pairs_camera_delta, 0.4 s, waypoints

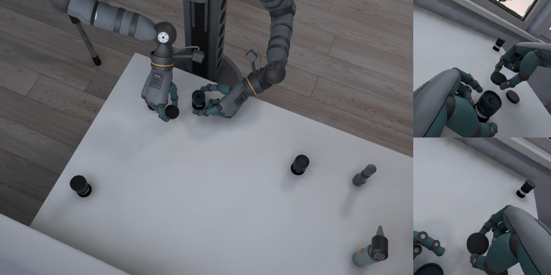R -101 -74 1188, 19 48 85, -43 82 -37, 23, tips 14 20 124, 15 70 125, 7 45 63, -10 43 56, -22 42 51. L -17 -107 1221, -86 -6 51, 29 -87 39, 41, tips 15 -8 124, 14 -85 125, 7 -44 68, -10 -39 61, -22 -40 55. Camera 1105, 1 -41 -91

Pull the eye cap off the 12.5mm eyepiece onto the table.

R: position x=+1 y=+13 z=+30 rotation rx=-0.2 ry=+0.0 rz=+0.0 grip=-15 thumb thumb_x=+3 thumb_y=+21 thumb_z=-5 index index_x=+3 index_y=-21 index_z=-6 middle middle_x=+0 middle_y=+0 middle_z=+0 ring ring_x=+0 ring_y=+0 ring_z=+0 little little_x=+1 little_y=-1 little_z=+1 | L: grip=+4 thumb thumb_x=+0 thumb_y=+3 thumb_z=+0 index index_x=+0 index_y=-3 index_z=+0 middle middle_x=+0 middle_y=+0 middle_z=+5 ring ring_x=+0 ring_y=+0 ring_z=+4 little little_x=+1 little_y=+1 little_z=+4
